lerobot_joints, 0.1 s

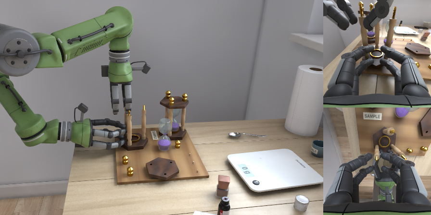R joints -41 1 64 36 136 126 -97, 439 116 126, 0 0 -100, 7 -100 0, 20, tips 18 -18 147, 18 18 146, -18 18 146, -18 -18 147. L joints -51 -30 17 80 68 66 4, 437 85 49, 98 11 -16, 11 -99 1, 13, tips 18 15 146, 18 -15 146, -18 -15 146, -18 15 147. Torso joints 725. Base. Camera 414 -733 506, 16 90 -41, 99 -16 4
{"right_j1.pos": -41.0, "right_j2.pos": 0.8, "right_j3.pos": 64.1, "right_j4.pos": 36.0, "right_j5.pos": 135.8, "right_j6.pos": 125.5, "right_j7.pos": -97.2, "right_grip.pos": 16, "right_thumb_x.pos": 18.4, "right_thumb_y.pos": -18.2, "right_thumb_z.pos": 146.7, "right_index_x.pos": 18.4, "right_index_y.pos": 17.6, "right_index_z.pos": 146.1, "right_middle_x.pos": -18.4, "right_middle_y.pos": 17.6, "right_middle_z.pos": 146.4, "right_ring_x.pos": -18.4, "right_ring_y.pos": -17.9, "right_ring_z.pos": 146.5, "left_j1.pos": -51.3, "left_j2.pos": -30.2, "left_j3.pos": 17.0, "left_j4.pos": 79.9, "left_j5.pos": 68.0, "left_j6.pos": 66.2, "left_j7.pos": 4.0, "left_grip.pos": 11, "left_thumb_x.pos": 18.4, "left_thumb_y.pos": 14.7, "left_thumb_z.pos": 146.2, "left_index_x.pos": 18.4, "left_index_y.pos": -14.8, "left_index_z.pos": 146.4, "left_middle_x.pos": -18.4, "left_middle_y.pos": -15.1, "left_middle_z.pos": 146.5, "left_ring_x.pos": -18.4, "left_ring_y.pos": 14.9, "left_ring_z.pos": 146.5, "t1.pos": 725.2, "forward.pos": 0.0, "left.pos": 0.0, "turn_left.pos": 0.0}

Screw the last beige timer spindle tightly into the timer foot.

{"right_j1.pos": -40.5, "right_j2.pos": -0.1, "right_j3.pos": 67.0, "right_j4.pos": 33.0, "right_j5.pos": 136.2, "right_j6.pos": 124.5, "right_j7.pos": -116.6, "right_grip.pos": 9, "right_thumb_x.pos": 18.4, "right_thumb_y.pos": -13.2, "right_thumb_z.pos": 146.7, "right_index_x.pos": 18.4, "right_index_y.pos": 13.6, "right_index_z.pos": 146.1, "right_middle_x.pos": -18.4, "right_middle_y.pos": 12.6, "right_middle_z.pos": 146.4, "right_ring_x.pos": -18.4, "right_ring_y.pos": -12.9, "right_ring_z.pos": 146.5, "left_j1.pos": -50.8, "left_j2.pos": -30.0, "left_j3.pos": 16.6, "left_j4.pos": 79.3, "left_j5.pos": 68.6, "left_j6.pos": 65.5, "left_j7.pos": 4.6, "left_grip.pos": 11, "left_thumb_x.pos": 18.4, "left_thumb_y.pos": 14.7, "left_thumb_z.pos": 146.1, "left_index_x.pos": 18.4, "left_index_y.pos": -15.4, "left_index_z.pos": 147.1, "left_middle_x.pos": -18.4, "left_middle_y.pos": -17.4, "left_middle_z.pos": 147.7, "left_ring_x.pos": -18.4, "left_ring_y.pos": 15.3, "left_ring_z.pos": 147.1, "t1.pos": 724.5, "forward.pos": 0.0, "left.pos": 0.0, "turn_left.pos": 0.0}
